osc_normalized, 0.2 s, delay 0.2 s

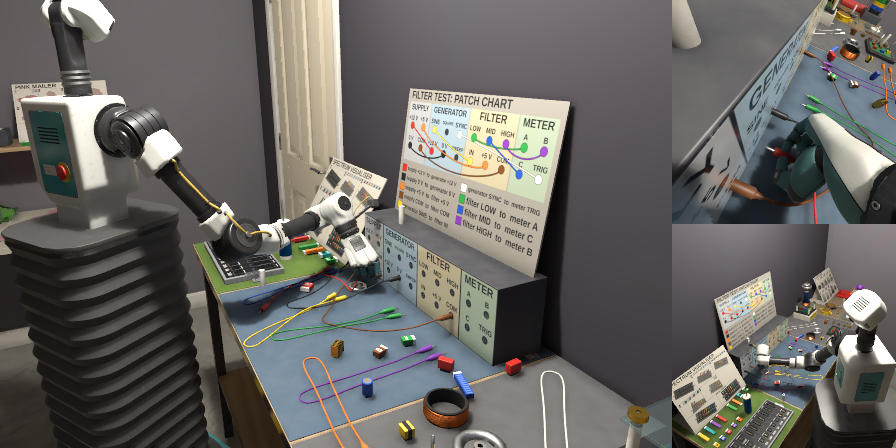R 430 -554 37, 35 -3 -94, -55 -82 -18, 0, tips 19 35 106, 19 55 108, 7 45 62, -10 43 56, -22 42 51. Base. Camera -728 -1186 637, 80 52 -32, 53 -84 -3

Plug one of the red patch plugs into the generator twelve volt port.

[-0.002, 0.000, 0.001, 0.000, 0.000, 0.000, 0.99, 0.000, 0.000, 0.000, 0.000, 0.000, 0.000, 0.000, 0.000, 0.000, 0.000, 0.000, 0.000, 0.000, 0.000, 0.000, 0.000, 0.000, 0.000]
